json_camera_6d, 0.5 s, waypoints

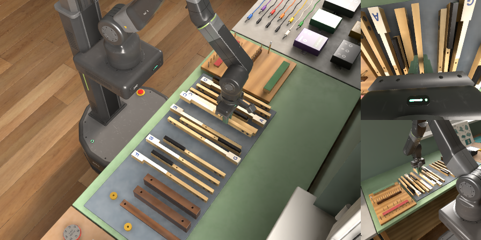R 175 -6 1447, 1 56 83, -60 66 -44, 12. Base. Camera 1258, -1 -56 -83
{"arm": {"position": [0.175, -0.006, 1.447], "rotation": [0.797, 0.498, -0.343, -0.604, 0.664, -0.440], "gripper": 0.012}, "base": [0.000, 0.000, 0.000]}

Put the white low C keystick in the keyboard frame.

{"arm": {"position": [0.197, -0.071, 1.415], "rotation": [0.801, 0.492, -0.340, -0.598, 0.668, -0.442], "gripper": 0.000}, "base": [0.000, 0.000, 0.000]}
